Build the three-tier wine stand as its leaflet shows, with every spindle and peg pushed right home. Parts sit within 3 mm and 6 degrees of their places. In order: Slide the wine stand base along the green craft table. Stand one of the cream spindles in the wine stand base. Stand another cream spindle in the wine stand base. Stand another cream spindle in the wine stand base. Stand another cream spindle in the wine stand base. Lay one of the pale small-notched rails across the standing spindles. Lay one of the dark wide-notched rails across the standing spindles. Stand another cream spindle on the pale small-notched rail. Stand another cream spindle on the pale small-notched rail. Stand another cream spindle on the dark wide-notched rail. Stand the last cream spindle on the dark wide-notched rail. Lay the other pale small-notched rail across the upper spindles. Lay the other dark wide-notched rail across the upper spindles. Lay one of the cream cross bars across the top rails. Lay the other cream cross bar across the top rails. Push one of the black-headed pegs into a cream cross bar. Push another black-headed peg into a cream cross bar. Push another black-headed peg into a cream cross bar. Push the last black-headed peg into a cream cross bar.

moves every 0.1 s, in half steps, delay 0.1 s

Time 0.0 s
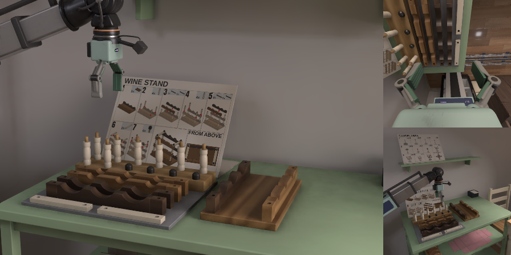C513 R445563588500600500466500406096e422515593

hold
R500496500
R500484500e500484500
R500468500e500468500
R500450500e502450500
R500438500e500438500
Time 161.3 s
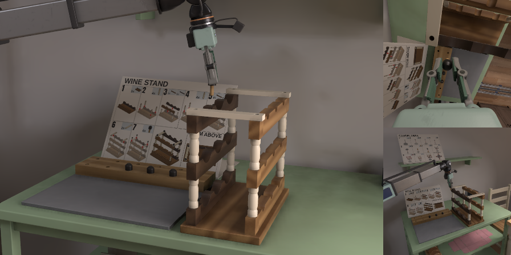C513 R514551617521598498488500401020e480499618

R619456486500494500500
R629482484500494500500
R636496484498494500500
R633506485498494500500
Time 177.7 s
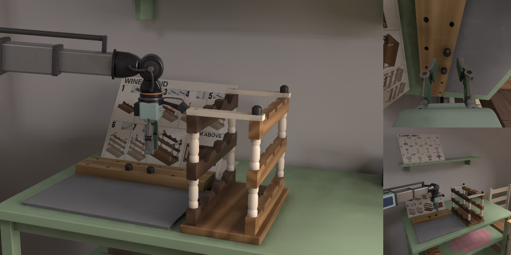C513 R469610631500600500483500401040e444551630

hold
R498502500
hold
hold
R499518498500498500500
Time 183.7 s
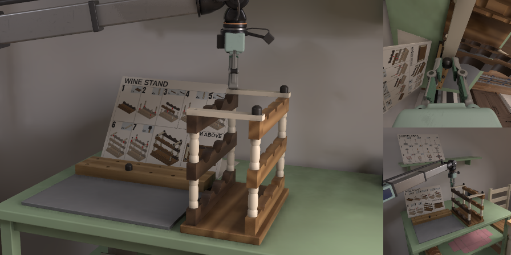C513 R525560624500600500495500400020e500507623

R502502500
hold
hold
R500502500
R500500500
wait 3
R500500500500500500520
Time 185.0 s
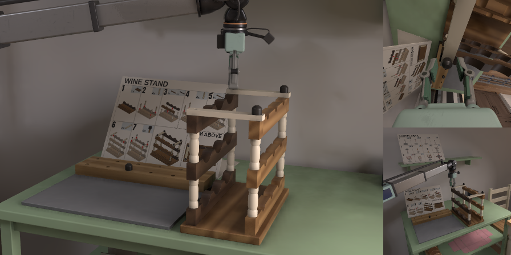C513 R525560624500600500495500400040e501506623

R500490500
R500474500
R481468503
R451472508500502500500
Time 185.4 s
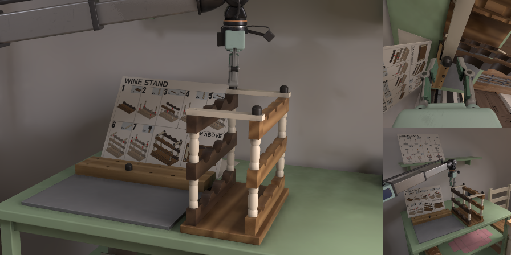C513 R525557624500600500495500400040e500504623

R418494515
R396520520500504500500
R386544521500504500500
R384556521500506500500
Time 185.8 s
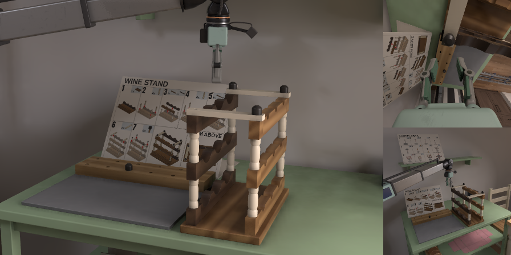C513 R509558627500600500493500400040e484506626

R384558521
R384560521500504500500
R383562523500504500500
R386564521500506500500
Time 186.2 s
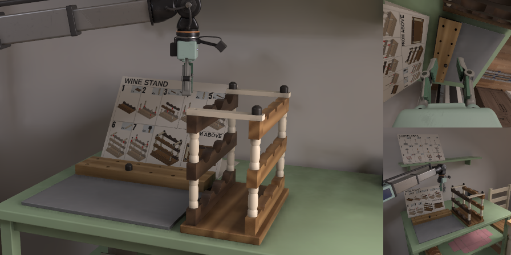C513 R492567630500600500491500400040e469512629

R388566520
R390572518500506502500
R396578520
R401584519500504500500
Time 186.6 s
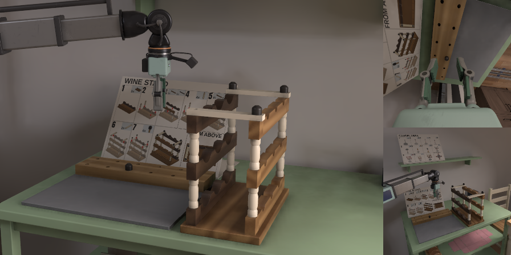C513 R470581634500600500487500401040e445526633

R411594517500504500500
R421602513
R436608511502504500500
R453610509
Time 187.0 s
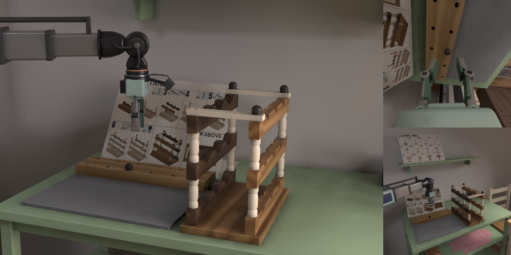C513 R457595637500600500485500401040e434536634

R469600507500504500500
R483580504
R492552500
R498526500
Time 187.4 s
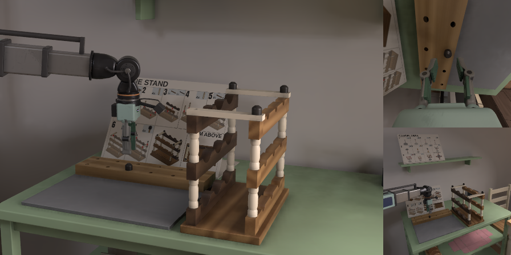C513 R452612638500600500484500401040e427553635

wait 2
R500500500
hold
R500504500
R499520498
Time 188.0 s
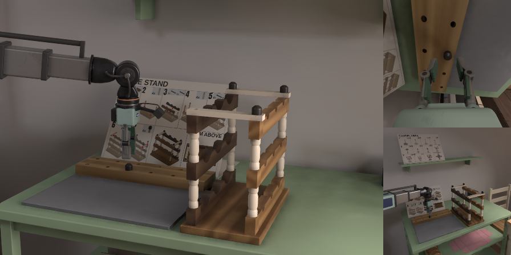C513 R452614638500600500484500401040e427554635

R499538498
R499548498
R498546500
R500530500
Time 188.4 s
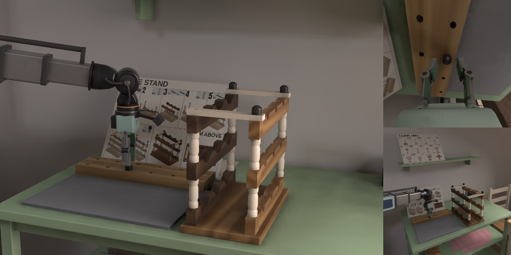C513 R452620637500600500484500401040e427558635

R500516500
hold
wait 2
R500500500502500500460
hold
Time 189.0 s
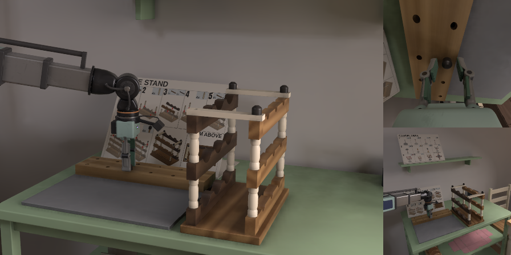C513 R452623637500600500484500401040e427562635

hold
hold
hold
hold
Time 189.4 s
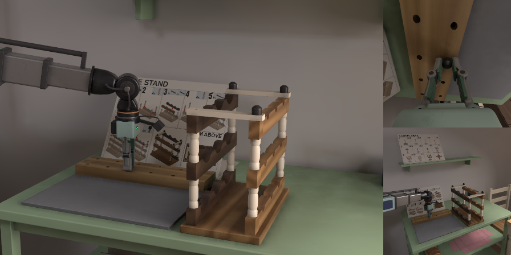C513 R452623637500600501484501401020e427562635

R500496500
R500480500
R500458498
R506430491
R514412477
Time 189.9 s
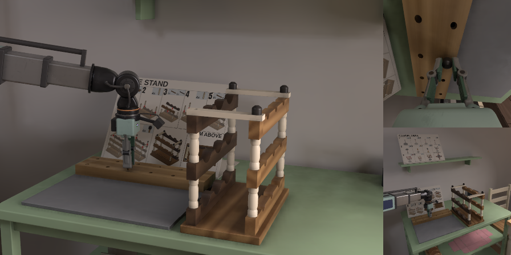C513 R452620637500600501484501401020e427559635

R528404453498502500500
R539406431
R548414415
R551418408500502500500
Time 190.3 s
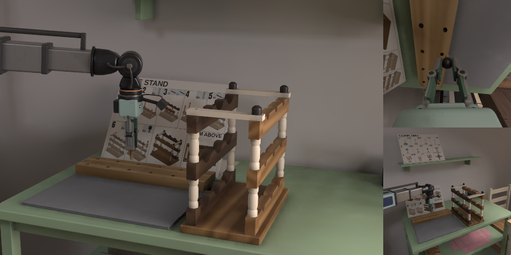C513 R457602629500600500483500401020e432543626

R552420404500504500500
R552420404
R552422404
R552422404498502500500
